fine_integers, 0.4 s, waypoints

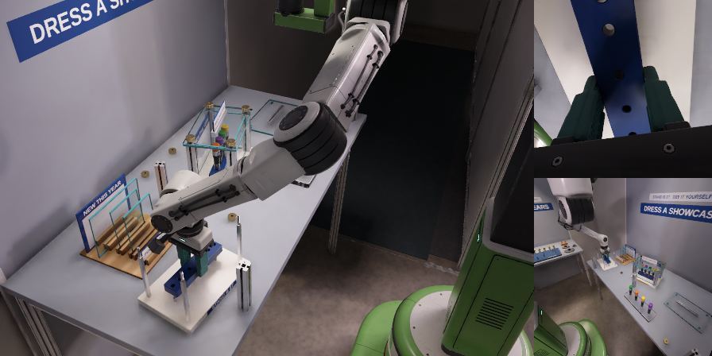R 592 365 70, -1 -1 -100, 99 -13 -1, 40. Base. Camera 134 971 906, 32 -72 -61, -91 -42 1
59212,36502,6992,23600,20720,-140,3977,0,0,0

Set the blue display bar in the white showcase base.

59285,36420,5812,23628,20722,-95,109,-1,-1,0
